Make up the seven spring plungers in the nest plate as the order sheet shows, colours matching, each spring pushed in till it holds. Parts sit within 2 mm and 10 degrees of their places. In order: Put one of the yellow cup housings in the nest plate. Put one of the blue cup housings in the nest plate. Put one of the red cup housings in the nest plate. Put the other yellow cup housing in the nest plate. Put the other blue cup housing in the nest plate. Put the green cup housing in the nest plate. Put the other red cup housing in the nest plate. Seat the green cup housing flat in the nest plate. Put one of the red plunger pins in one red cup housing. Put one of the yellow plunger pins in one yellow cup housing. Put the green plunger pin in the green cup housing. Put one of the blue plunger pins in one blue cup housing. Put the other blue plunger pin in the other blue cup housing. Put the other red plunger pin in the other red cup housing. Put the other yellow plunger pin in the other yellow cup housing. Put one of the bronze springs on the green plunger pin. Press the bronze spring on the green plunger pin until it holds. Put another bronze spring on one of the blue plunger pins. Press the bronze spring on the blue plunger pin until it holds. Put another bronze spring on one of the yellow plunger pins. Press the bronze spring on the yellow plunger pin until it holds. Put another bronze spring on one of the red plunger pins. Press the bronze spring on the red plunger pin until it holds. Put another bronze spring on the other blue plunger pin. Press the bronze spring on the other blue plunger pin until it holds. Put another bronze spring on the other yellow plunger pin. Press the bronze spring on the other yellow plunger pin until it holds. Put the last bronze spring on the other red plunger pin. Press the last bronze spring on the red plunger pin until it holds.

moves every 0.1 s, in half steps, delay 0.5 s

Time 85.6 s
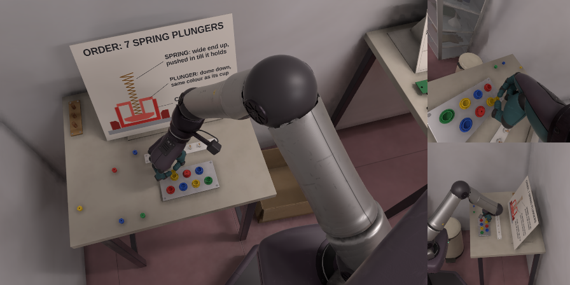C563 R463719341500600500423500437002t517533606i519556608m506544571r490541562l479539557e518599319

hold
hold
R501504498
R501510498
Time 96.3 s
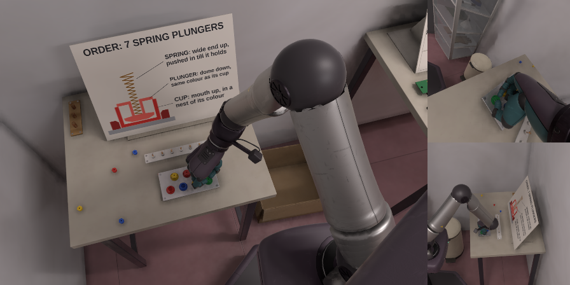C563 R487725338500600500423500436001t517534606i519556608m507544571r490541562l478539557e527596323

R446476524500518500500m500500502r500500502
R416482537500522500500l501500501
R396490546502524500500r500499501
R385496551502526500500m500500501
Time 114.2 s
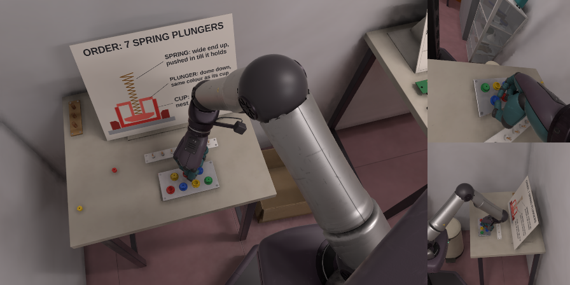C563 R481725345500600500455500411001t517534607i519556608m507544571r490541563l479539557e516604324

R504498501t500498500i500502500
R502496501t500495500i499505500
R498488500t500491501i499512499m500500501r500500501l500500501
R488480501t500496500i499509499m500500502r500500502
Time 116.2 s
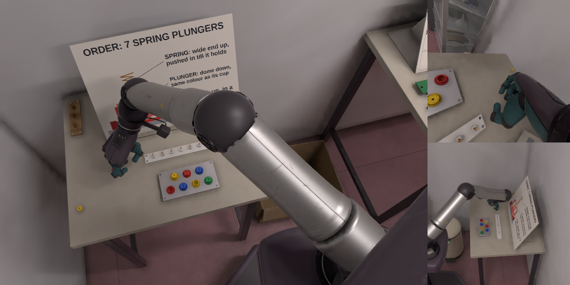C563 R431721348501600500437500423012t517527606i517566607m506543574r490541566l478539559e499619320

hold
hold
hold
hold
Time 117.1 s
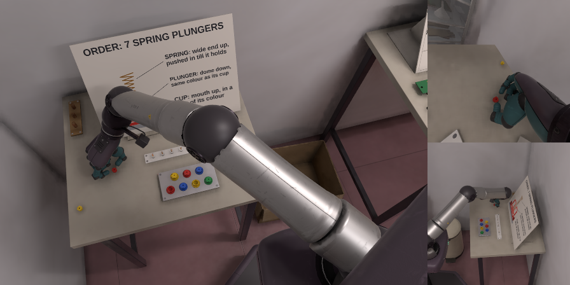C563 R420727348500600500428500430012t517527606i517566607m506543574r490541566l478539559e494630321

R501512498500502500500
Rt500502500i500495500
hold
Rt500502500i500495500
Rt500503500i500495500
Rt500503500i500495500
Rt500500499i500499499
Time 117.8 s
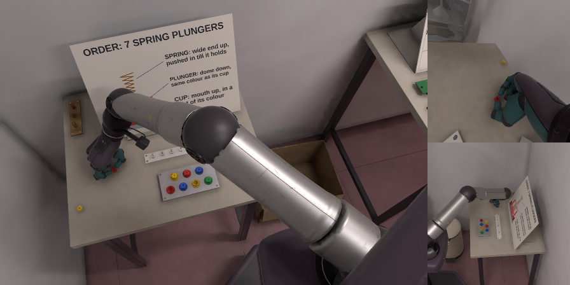C563 R420729348500600500428500431005t517532607i518562608m506543574r490541566l478539559e494630321

Rm500500498r500500498l501500499
Rm500500497l501500498
Rt501501500i501498500r500500497
R501488498i500498500m500500498l500500498
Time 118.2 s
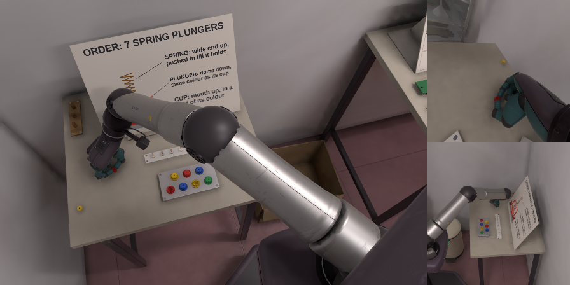C563 R420729348500600500428500431001t517534607i518557609m506543574r490541566l478539559e494631321

R505478497
R515460492
R530446488
R558448477
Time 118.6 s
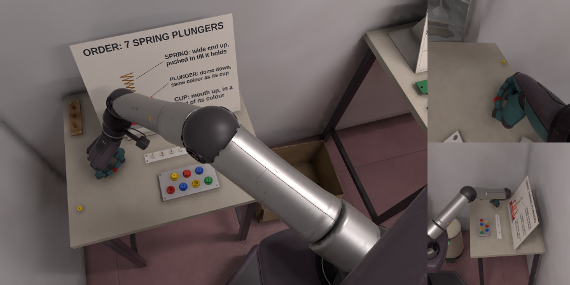C563 R420729348500600500428500431001t517533606i519556607m506543572r490541564l479539558e494631321

R588460466
R613476456e554404485
R625488449e561408487
R629494448e563418489
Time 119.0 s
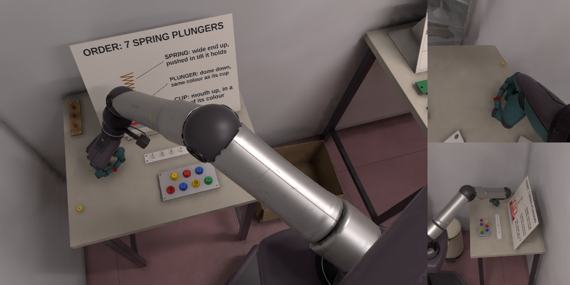C563 R421725348500600500428500431001t518534607i519556608m506543571r490541563l479539557e494628320

R625498449
R612498454
R595498460
R571498470
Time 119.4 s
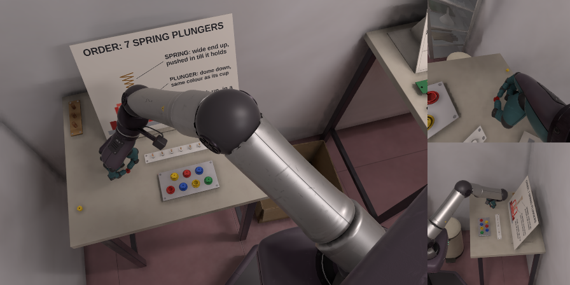C563 R434719343500600500428500431001t518534607i519556608m506543571r490541563l479539557e501614317

R551498479
hold
hold
hold
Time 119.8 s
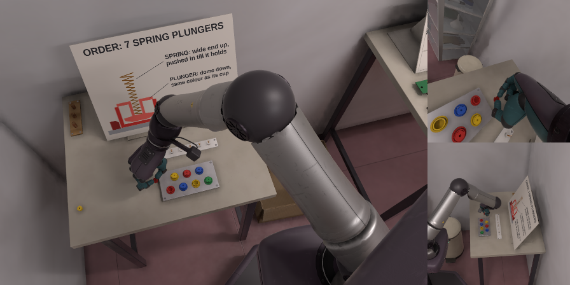C563 R453719335499600500428500431001t518534607i519556608m506543571r490541563l479539557e510602315

R504498499
hold
hold
hold
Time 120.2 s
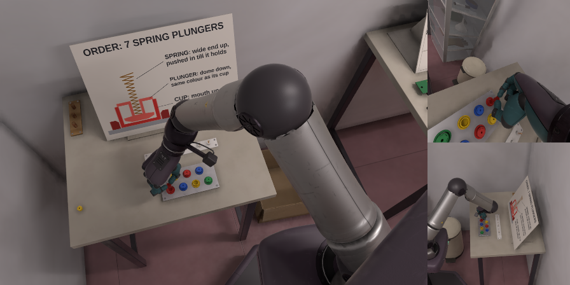C563 R461719332500600500428500431001t518534607i519556608m506543571r490541563l479539557e515597314

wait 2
R501504498
R501512498
R500520500
R500524500
R500520500500498500500
R500514500500496500500
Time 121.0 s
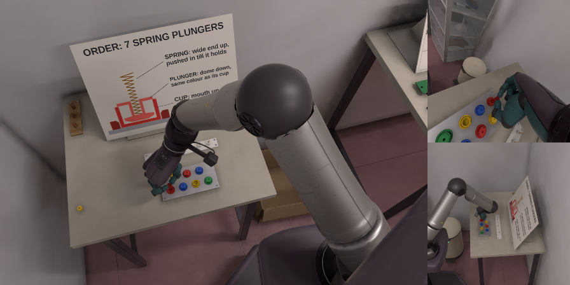C563 R461719332500600500428500431001t518534607i519556608m506543571r490541563l479539557e515597314

R500510500500492500500
R501510498500492500500
R501510498502492500500
R501508498502492500500
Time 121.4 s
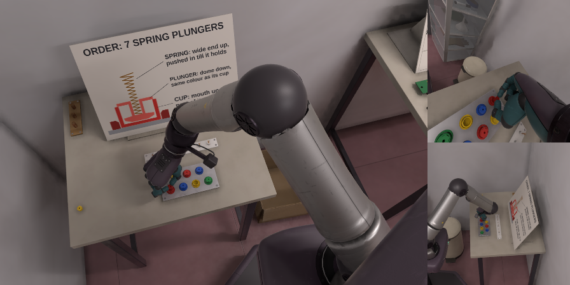C563 R461722332500600500428500431001t518534607i519556608m506543571r490541563l479539557e514599315

hold
hold
hold
hold
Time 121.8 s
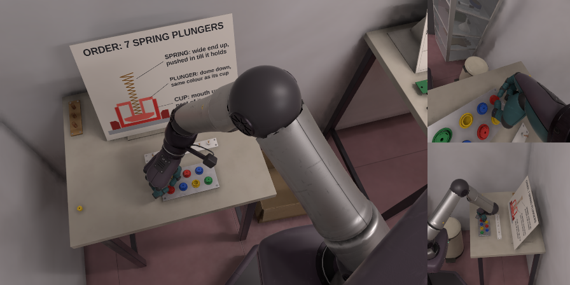C563 R461724332500600500430500428001t518534607i519556608m506543571r490541563l479539557e513601317

Rt499501499
R504498499t500501500i500499500
R504498501t500499500i500501500
R504496501t500496501i499503500
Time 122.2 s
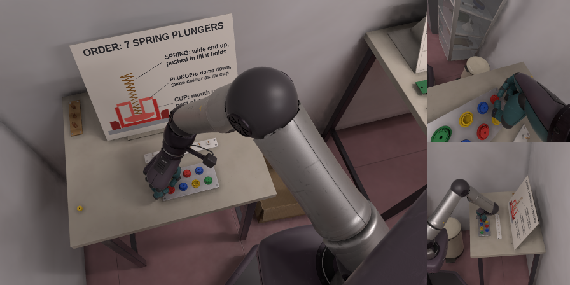C563 R461725332501600500433501426001t518534607i519556608m506543571r490541563l479539557e512602317

R498488500t500494501i499506500
R489480497500498500500t500494501i499510500m500500502r500500502l500500501
R463476491500494500500t500497499i499507500l500500502
R437476485500490500500t500500499m500500502
R404484478500488502500m500500502r500500502l500500502
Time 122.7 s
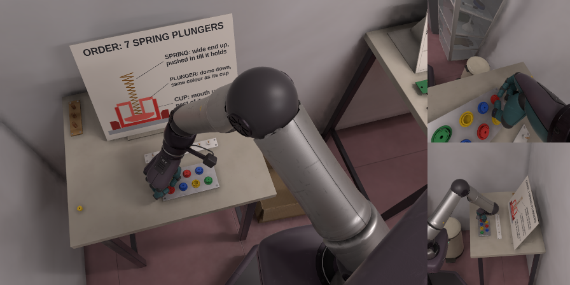C563 R461725332501600500433501426002t518533607i519556608m506543571r490541563l479539557e512602317

R385490475500488500500
R369496470500488500500
R365498469500486500500e435566487
R362498468500486502500
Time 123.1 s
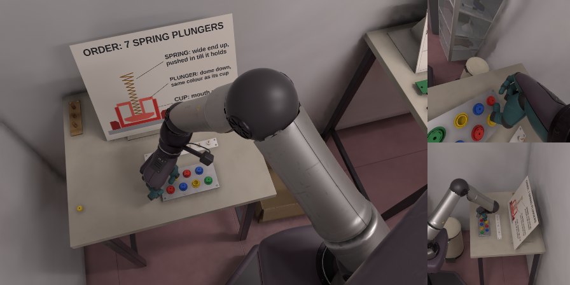C563 R458723332501600500434501425012t518527607i517566608m506543572r490540564l479539558e511601316

R362498468500486502500
R362498468500488502500
R365500471500488502500
R380510474500488502500
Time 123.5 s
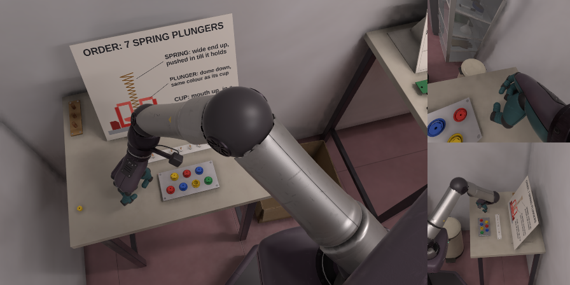C563 R439721328501600500439501421012t518528607i517566608m506543574r490540566l478539559e503607313

R400520477500486502500
R432528482500486502500
R462530489500486502500
R484522494
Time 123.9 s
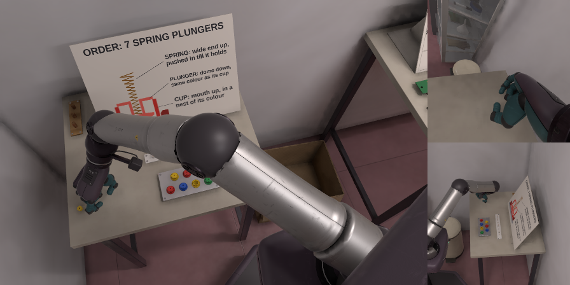C563 R417721323501600500445501416012t518528607i517566608m506543574r490540566l478539559e493619310

hold
hold
hold
hold
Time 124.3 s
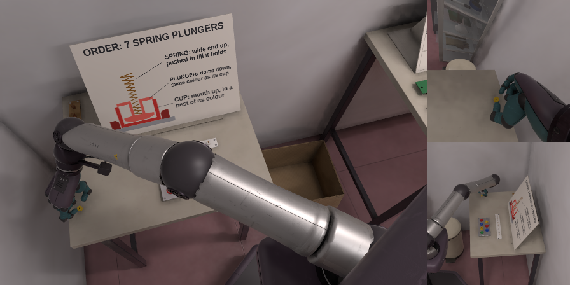C563 R401725320501600500452501412012t518528607i517566608m506543574r490540566l478539559e484639308

hold
hold
hold
R501506498500496500500t500505500i501494500
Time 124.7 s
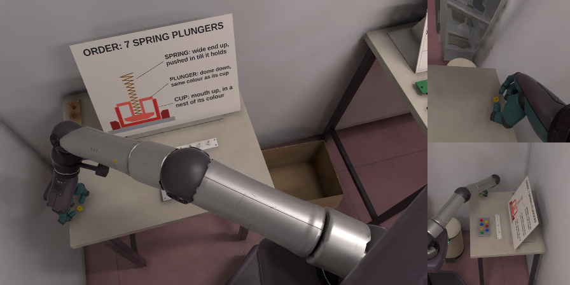C563 R399727320500600500455500411012t518528607i517566608m506543574r490540566l478539559e483645309

R501512498500494500500
Ri501494500
R503506497i501494500
Rt500501500i501494500
Rt500502500i501494500
Rt500499499i500499499
Rt500500498i500499498m500500499r500500499l501500499
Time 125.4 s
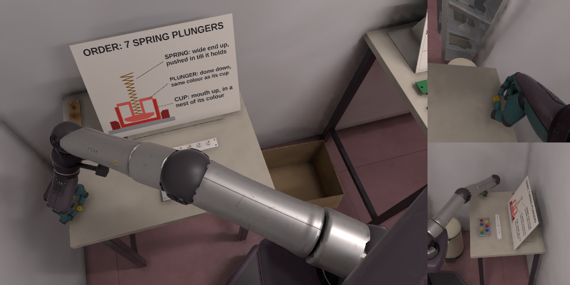C563 R399728320500600500457500410005t518532607i518561608m506543574r490540566l478539559e483647309

Rm500500498r500500498l501500498
Rt500502500i500498500m500500497r500500497
Ri500498500l500500498
hold
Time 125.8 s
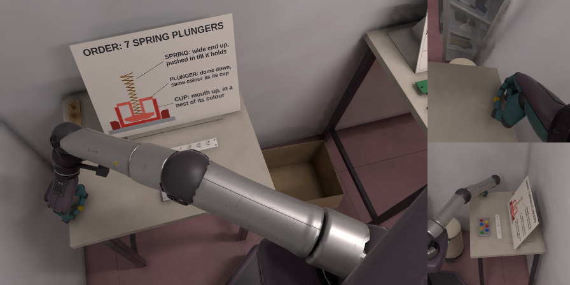C563 R399729320500600500457500410002t518533607i519556609m506543574r490540566l478539559e482648309

R504490499m500500499
R506478499
R516458500
R532444504500502500500
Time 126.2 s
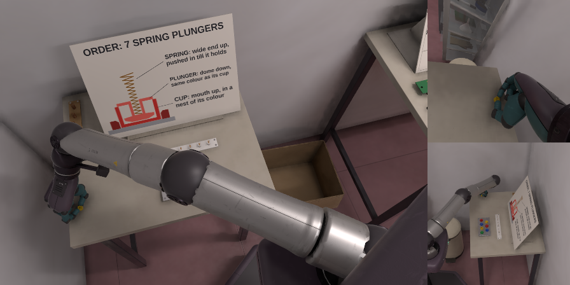C563 R399729320500600500457500410001t518533606i519556608m506543572r490540564l479539558e482648309

R564450511e531396507
R597462517500504500500
R623478521
R638488524500504500500
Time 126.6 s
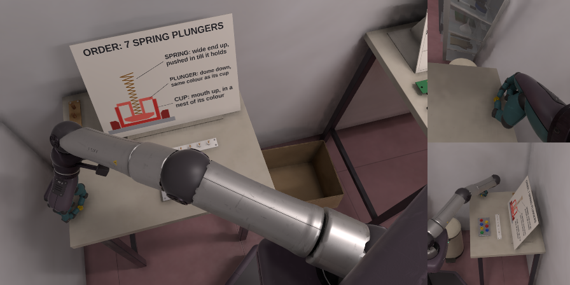C563 R400727320500600500457500410001t518533607i519556608m506543570r491540563l479539557e483647309

R642494525
R644496526500504500500
R646498526e564426519
R646498526500504498500e565434521
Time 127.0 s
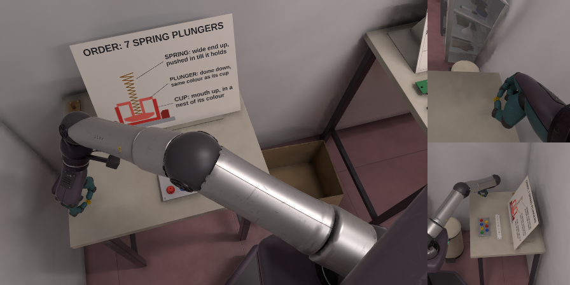C563 R410720322500600500456500410001t518533607i519555608m506543570r491540563l479539557e487632309

R646498526e565442521
R644498526500504498500
R640498525
R634498525
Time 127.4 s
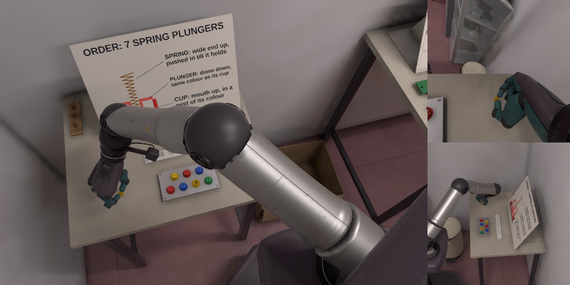C563 R432719326499600500454500411001t518533607i519555608m506543570r491540563l479539557e497615311

R618498520500502500500
R601498516500504498500
R575498512
R554498509500504498500
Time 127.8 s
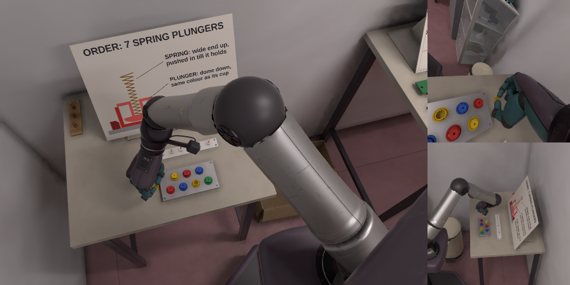C563 R455719331500600500452500412001t518533607i519555608m506543570r491540563l479539557e507604315

hold
R517500502
hold
R504498499
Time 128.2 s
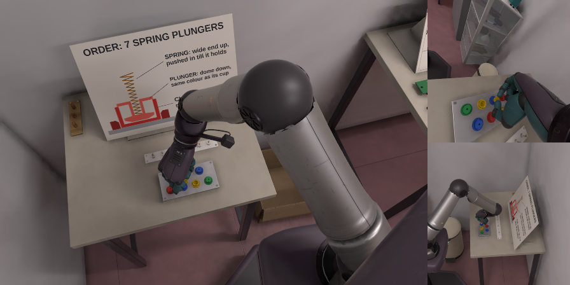C563 R474719335500600500450500413001t518533607i519555608m506543570r491540563l479539557e516598317

hold
hold
hold
hold
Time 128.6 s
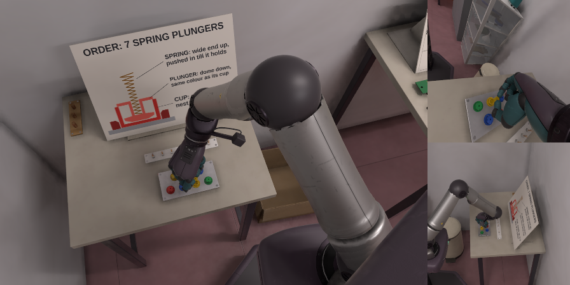C563 R479719335500600500449500414001t518533607i519555608m506543570r491540563l479539557e518597317

hold
R501504498
R500510498
R500518498
R500522498
R500522498500498502500
R501516498500494502500
R501512498500492502500
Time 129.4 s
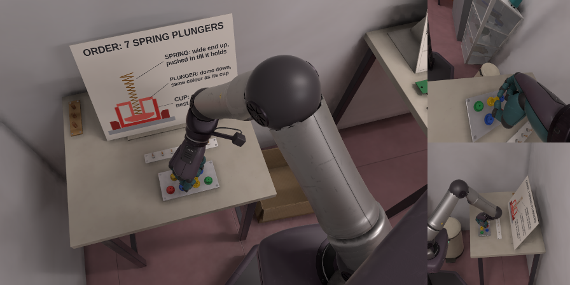C563 R479719335500600500449500414001t518533607i519555608m506543570r491540563l479539557e518597317

R501510498500492500500
R501510498500492500500
R501508498500492500500
hold
